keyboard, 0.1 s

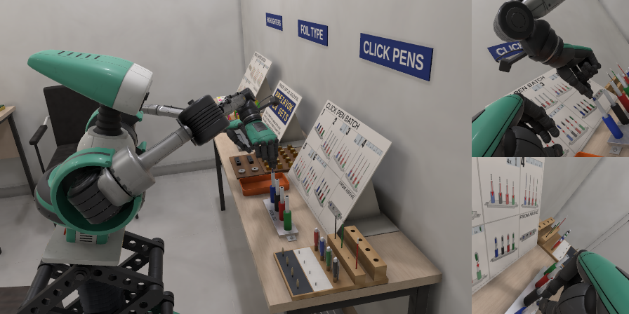R 68 504 1092, 10 99 -11, 40 -14 -91, 0, tips 15 39 125, 17 53 126, 6 44 69, -10 41 62, -21 40 56. L 8 507 1245, 51 74 -44, -63 67 39, 8, tips 15 -35 125, 21 -58 125, 4 -59 126, -12 -59 122, -28 -61 110. Base. Camera 1446, -3 40 92, 100 8 0

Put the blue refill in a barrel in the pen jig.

R> f1
